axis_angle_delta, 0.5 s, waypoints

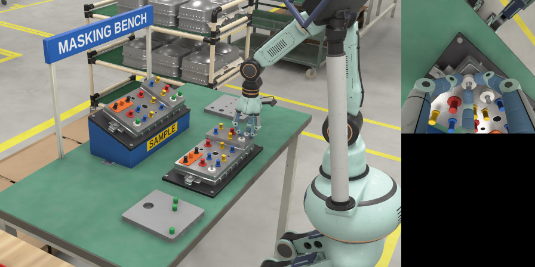R 288 38 87, 0 1 -100, -20 98 1, 21, tips 0 -18 146, 16 10 147, -16 9 147. Base. Camera -379 1573 949, 43 -77 -46, -86 -51 4

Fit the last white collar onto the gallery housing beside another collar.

position: 0.0 0.0 -0.2; gripper: 3.0; thumb: 0.0 -0.4 0.0; index: 0.4 0.2 0.0; middle: -0.4 0.2 0.0
base: 0.0 0.0 0.0
